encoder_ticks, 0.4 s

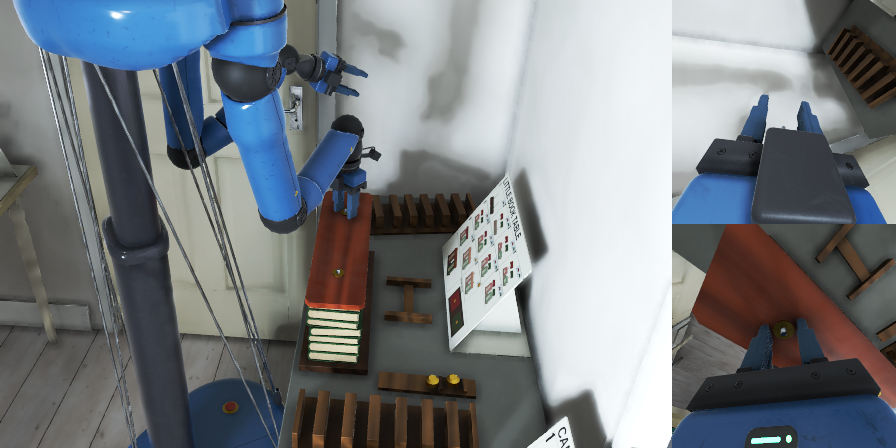R joints -39 11 93 0 -104 -161, 408 49 224, 0 -1 -100, 35 -94 1, 37. L joints 4 -9 140 4 -66 -95, 526 234 475, 91 0 -42, -42 2 -91, 43. Torso joints 831. Base. Camera -271 -1291 1209, 36 74 -57, 90 -43 2
1603,2172,3109,2044,861,211,37,2098,1945,3638,2098,1300,968,43,831,0,0,2048

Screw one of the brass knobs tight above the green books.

1605,2174,3132,2044,836,210,37,2098,1945,3638,2098,1300,968,43,831,0,0,2048
